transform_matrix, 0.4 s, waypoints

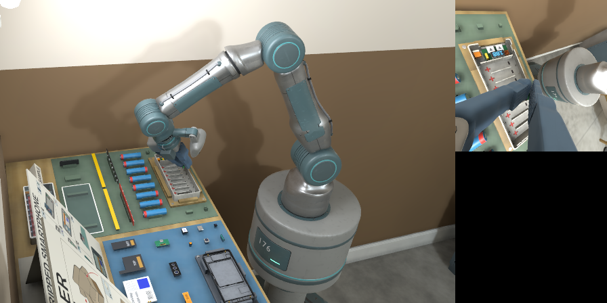R 331 -253 69, -58 -2 -82, -44 85 30, 2. Base. Camera 1198 658 958, -63 -55 -55, -71 69 13
matrix: -0.685 -0.445 -0.577 0.331 -0.534 0.846 -0.018 -0.253 0.496 0.295 -0.817 0.069; gripper: 0.002
base: 0.000 0.000 0.000

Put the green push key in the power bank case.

matrix: -0.275 -0.781 -0.561 0.288 -0.810 0.502 -0.303 -0.331 0.518 0.371 -0.771 0.063; gripper: 0.000
